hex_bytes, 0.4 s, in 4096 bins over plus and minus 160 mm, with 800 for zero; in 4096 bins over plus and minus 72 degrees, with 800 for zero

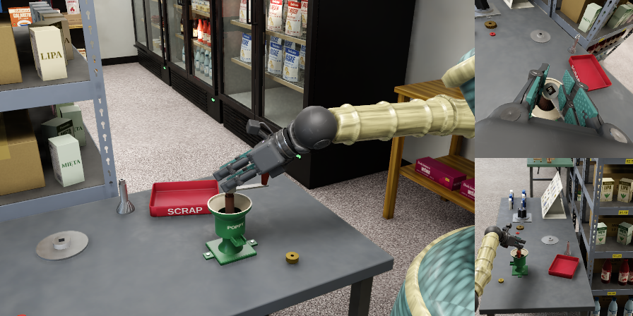R -25 466 947, -78 58 24, 34 7 94, 28. Camera 664, 0 41 91, 100 1 0

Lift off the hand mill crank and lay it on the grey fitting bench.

8238DF7007FA7FC7FAD50
